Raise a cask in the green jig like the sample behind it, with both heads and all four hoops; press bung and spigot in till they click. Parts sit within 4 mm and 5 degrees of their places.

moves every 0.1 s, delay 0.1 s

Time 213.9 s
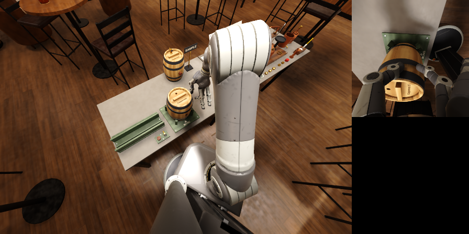C565 R533669369478597486555500416030t500472676i530624657m500525678r470625657e532542303

R502513500
R502513500
R501512500
R500510500
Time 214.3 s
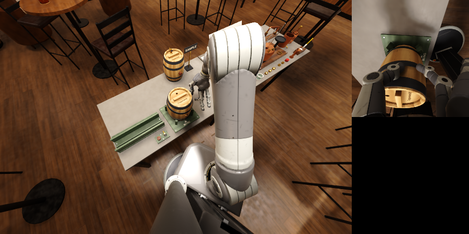C565 R533674370478597487555501416028t500474675i530624657m500525678r470625657e532544305

R499508499t500497502
hold
Rt500496503
Rt500495503
R499506498t500494503
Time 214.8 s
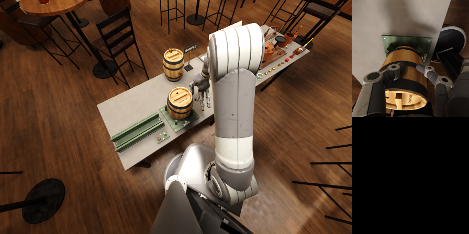C565 R534675371477597488555502416027t500475675i530624657m500525678r470625657e532544306

R500500499498499499500
R500493503498496499500t500493502
R497481516499486499500t500494502
R493471529500475499500t500499500
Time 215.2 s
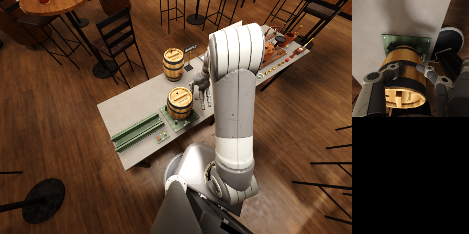C565 R534672372479597485559501419032t500470677i530624657m500525678r470625657e532544306

R484474535500465499500t500502499
R473482536500459500500t500503498
R463491531499456500500t500503499
R458497524500455500500
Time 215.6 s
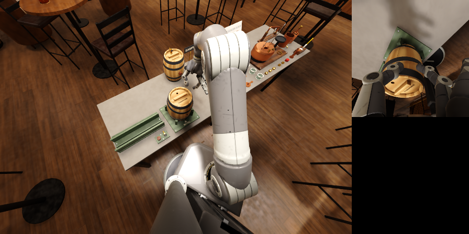C565 R525662386490597477593500462031t500471676i530624657m500525678r470625657e531551312

R454499516500455500500
R453499508500456500500
R451500500500456500500
R453500493500457501500
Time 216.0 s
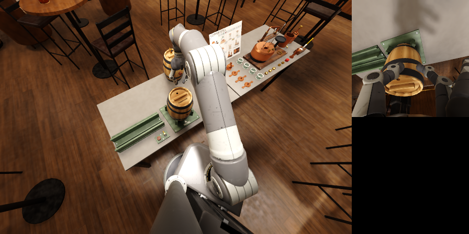C565 R506662392508597475595500530030t500472676i530624657m500525678r470625657e522562318

R459500486500460501500
R469500481501465500500
R480501481501473500500
R489502483500481500500
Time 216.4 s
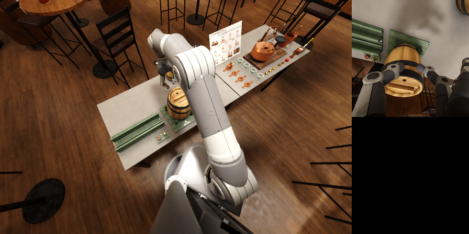C565 R489662386520597484563500578030t500472676i530624657m500525678r470625657e513561313

R498508489500490500500
R504512494500497500500
R505514497
R503514499
